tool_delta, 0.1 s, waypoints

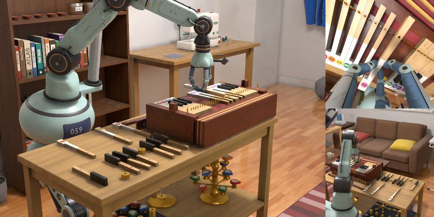R 156 452 1717, 0 100 0, -69 -1 -73, 14, tips 0 -14 148, 12 9 147, -12 9 146. Base. Camera 602, 0 30 95, 100 1 0

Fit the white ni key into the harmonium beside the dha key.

R500500502501500500486t500518490i494487495m506487494 B500500500
